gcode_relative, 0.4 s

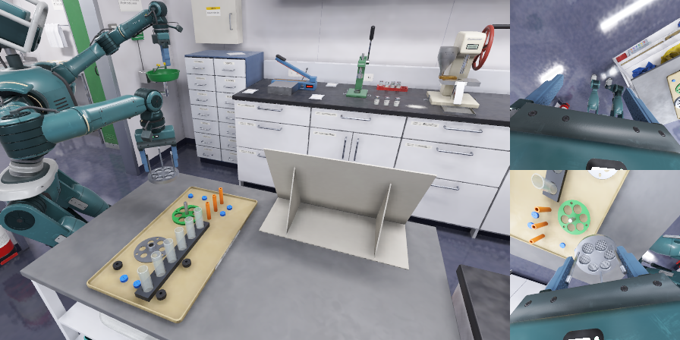R 406 -359 175, 0 0 -100, -100 6 0, 78. L 531 233 404, 0 0 -100, 0 -100 0, 110. Base. Camera 388 -1202 592, 33 81 -49, 92 -38 -2

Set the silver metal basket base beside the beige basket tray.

T1 G91 G1 X-5.8 Y81.4 Z-38.1 A-0.1 B-0.1 C-13.2 S68.2
